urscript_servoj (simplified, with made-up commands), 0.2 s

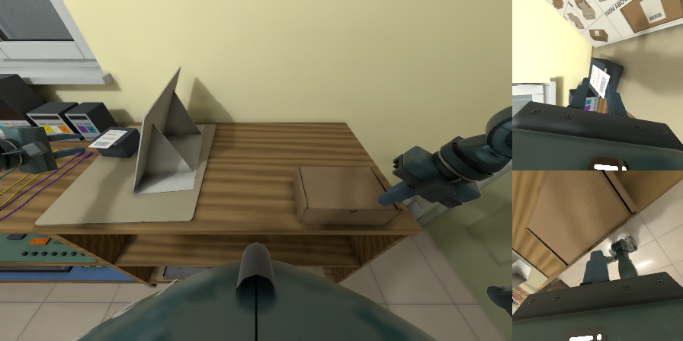R joints 55 89 -46 133 100 -79 74, 335 -291 944, 16 27 -95, -48 -82 -31, 0. L joints 68 93 -80 90 134 -19 -137, 530 538 956, 89 -17 -43, -42 7 -90, 31. Torso joints 330. Base. Head 0 45. Camera 111 0 1260, 71 0 -71, 0 -100 0
right: servoj([0.9579, 1.5559, -0.8078, 2.3215, 1.7493, -1.3793, 1.2983])
right: rq_move(255)
left: servoj([1.1870, 1.6255, -1.3970, 1.5758, 2.3329, -0.3285, -2.3836])
left: rq_move(183)
set_torso([0.330])
set_base([0.000, 0.000, 0.0000])
set_head([0.0006, 0.7864])

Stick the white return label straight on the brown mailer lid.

right: rq_move(254)
left: servoj([1.1822, 1.5396, -1.3756, 1.4257, 2.2912, -0.3390, -2.3429])
